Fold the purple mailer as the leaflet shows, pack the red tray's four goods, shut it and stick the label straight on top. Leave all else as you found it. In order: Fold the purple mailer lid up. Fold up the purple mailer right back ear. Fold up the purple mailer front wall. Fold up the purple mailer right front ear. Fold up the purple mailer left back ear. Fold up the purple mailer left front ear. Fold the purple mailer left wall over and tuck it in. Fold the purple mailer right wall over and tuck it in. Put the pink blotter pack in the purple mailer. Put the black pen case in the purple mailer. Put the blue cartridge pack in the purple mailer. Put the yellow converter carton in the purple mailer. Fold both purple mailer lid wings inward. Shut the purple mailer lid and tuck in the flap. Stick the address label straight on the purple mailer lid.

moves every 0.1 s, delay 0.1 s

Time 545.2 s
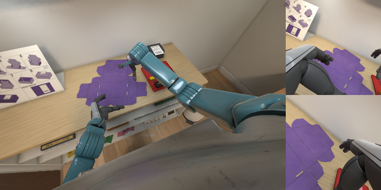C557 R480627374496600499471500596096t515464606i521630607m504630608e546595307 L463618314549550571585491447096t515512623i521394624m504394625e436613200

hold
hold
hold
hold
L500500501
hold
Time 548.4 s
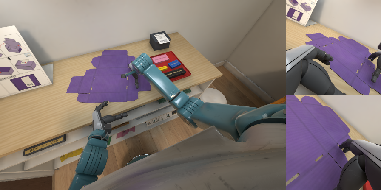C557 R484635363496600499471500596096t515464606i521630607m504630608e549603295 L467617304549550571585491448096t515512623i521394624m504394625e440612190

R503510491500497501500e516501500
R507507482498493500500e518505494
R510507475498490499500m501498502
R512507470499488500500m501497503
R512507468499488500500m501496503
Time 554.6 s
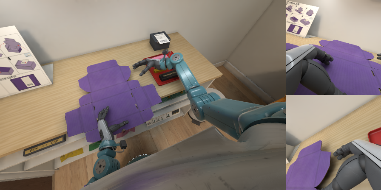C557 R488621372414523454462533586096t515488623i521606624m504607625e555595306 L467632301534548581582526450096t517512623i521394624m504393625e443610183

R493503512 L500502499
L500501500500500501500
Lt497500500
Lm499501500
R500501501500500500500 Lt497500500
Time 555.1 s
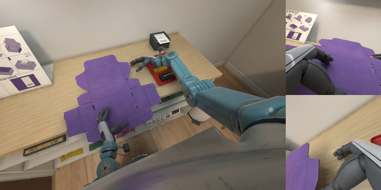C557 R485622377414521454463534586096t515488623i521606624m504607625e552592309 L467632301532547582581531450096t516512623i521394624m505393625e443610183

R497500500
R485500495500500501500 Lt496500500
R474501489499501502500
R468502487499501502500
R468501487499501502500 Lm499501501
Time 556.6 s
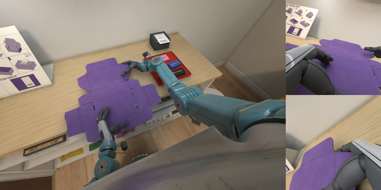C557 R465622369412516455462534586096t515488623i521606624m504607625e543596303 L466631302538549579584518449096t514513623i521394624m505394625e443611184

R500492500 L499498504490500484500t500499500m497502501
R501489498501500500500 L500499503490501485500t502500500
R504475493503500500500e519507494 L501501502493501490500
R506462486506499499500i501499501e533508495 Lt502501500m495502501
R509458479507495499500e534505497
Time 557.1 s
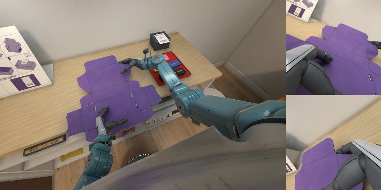C557 R466613367412518456463532587096t515488623i521607624m504607625e551599301 L466629303548549573585494448096t515512623i521394624m507393625e439611187

R511460477508492499500i501498501
R513462475508490499500 L502506501m494503501
R516464472508488498500i501497501 Lm493503501
R519469469508487498500
R520475465509487498500i501497500 Lm492504501
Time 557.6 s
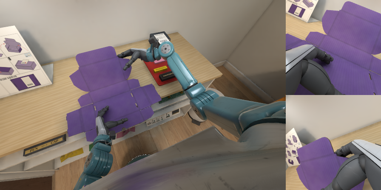C557 R474593353421528446450521584096t515488623i521606624m504607625e563599301 L466629303547549573585495448096t515512623i521394624m506393625e439611187

R520481462508489498500
R519485460508491498500 Lm492504501
R519489459507494499500i501495502
R518493457506497499500i500493503 Lm492505501
R518500456504499499500i500491503
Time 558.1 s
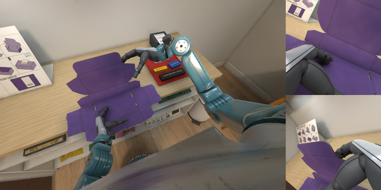C557 R485585332430540440439511578096t515488623i522604624m504607625e577600293 L466629303547549573585495448096t515512623i521394624m505393625e439611187

R518505456502499500500i500494501
R518510457
R517514458500499500500i500498500e522506457
R517518459e520504453 Lm492505502
R514519466i500498501
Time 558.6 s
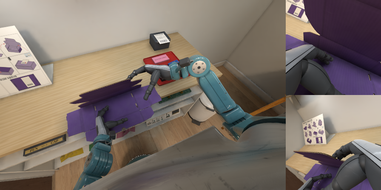C557 R495590309431542441439509578096t515488623i521598626m504607625e591604272 L466629303547549573585495448096t515513623i521394624m505393625e439611187

R502504494i500504500m500498501 Lm492506502
R490487524i500507499
R483482541i500508498
R482485545
R482489545499500500500 Lm493505500
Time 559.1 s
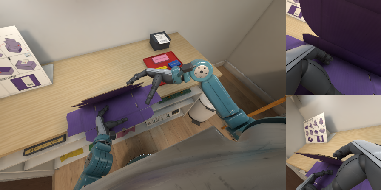C557 R492588314431542441438509578096t515488623i521604625m504606626e586602283 L466629303547549573585495448096t515513623i521394624m504394626e439611187

R481493545498501501500
R480499545496502501500
R480505546494503501500e470496524
R480510545493505502500
R480514543493507502500 Lm493506501
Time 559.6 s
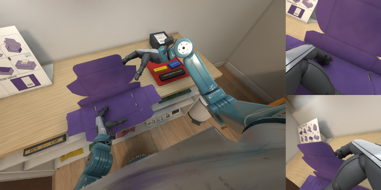C557 R482586338429536439440514578096t515488623i521606624m504606626e570599299 L466629303547549573585495448096t515513623i521394624m504393625e439611187

R480519540492509502500
R480525538491512503500
R481531534491514503500
R485534528493513502500
R500535511500506499500
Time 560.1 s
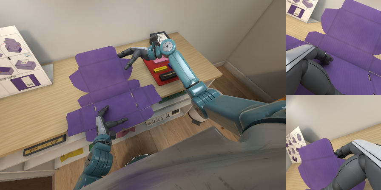C557 R471598358418524448453524585096t515488623i521606624m504606626e558599301 L466629303547549573585495448096t515513623i521394624m504393625e439611187

R516534493508499497500
R527533482512495496500
R529532479512494496500 Lm493506502
R529532479512493496500
R529532479513493496500
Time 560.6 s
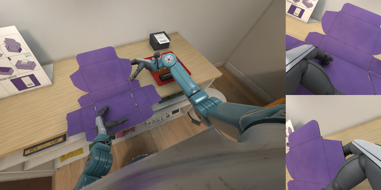C557 R481615352421536450451513586096t515488623i521606624m504606626e568604292 L466629303547549573585495448096t515513623i521394624m504393625e439611187

R529532478513492496500
R527530479512493496500 Lm493507501
R517519488507495497500
R506507496
Rm500500499
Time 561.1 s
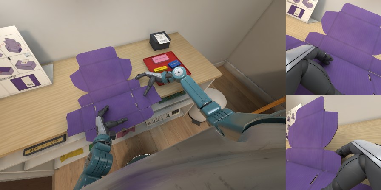C557 R494629344429550450442500582096t515488623i521606624m504606626e575606285 L466629303547549573585495448096t515513623i521394624m504394626e439611187

hold
R500499500500500499500
R504493495503496496500m500501500
R508486489506492492500
R507482485505490494500 Lm493506501
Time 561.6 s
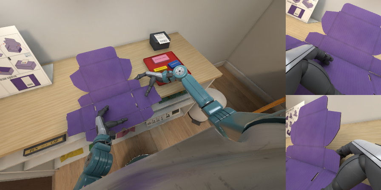C557 R496626341435556448438500578096t515488623i521606624m504606625e579604286 L466629303547549573585495448096t515513623i521394624m504394625e439611187

R503482483502489497500
R493485482500491500500
R484489482500494501500
R476495485
R477499491500499500500
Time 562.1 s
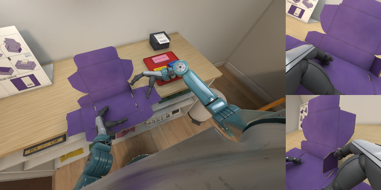C557 R491620332443558442428500570096t515488623i520606624m504607625e579603287 L466629303547549573585495448096t515513623i521394624m504394625e439611187

R496499499501503499500
R520497505501506499500i501500500
R532495508501508498500
R531495508501508498500 Lm493506500
R519497505501505499500
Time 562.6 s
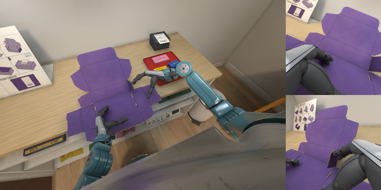C557 R499618334439561449436500577096t515488623i522605624m504607625e586602283 L466629303547549573585495448096t515513623i521394624m504394625e439611187

R507499502i499501500
R501500501
hold
Lm493506502
hold
Lm493507502
R504500496499503501500 L500498501494507500500t500498501i500502501m493510501
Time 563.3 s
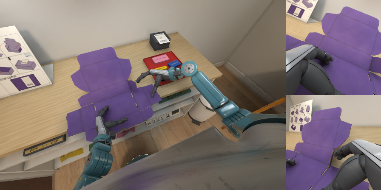C557 R501617334439561450437500578096t515488623i521606624m504607625e587602283 L466629303547549573585495448096t515513623i521394624m504393625e439611187

R511499487498509503500 L496482503490518504500e443496529
R514498483497511504500 L494475506490528510500t500496501i500501500m500502500
R510499484498510504500 L492479508495531514500i500502501m505498500
R505501487499508503500 L491488511499531516500t500497501i500502501
R503502488499507502500 L490493513502531517500m503500500
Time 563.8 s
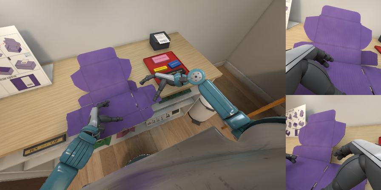C557 R505617328429556458449500586096t515488623i521606624m504607625e594603268 L464621305560565546560501420096t516508624i521397625m502398626e407604204

R502501488499507502500 L490494513504531518500t500497501i500502501m501499500
R502502488499507502500 L490495513504530518500t500492502i500505501m501501500
R502502489499507502500 L490495514504530517500t500498500i500502500m500503500
R502502489499507502500 L490495514504530517500t500501500i500499500m500499500
R502502488499507502500 L491495513504530517500t500495501i500502501m500502500
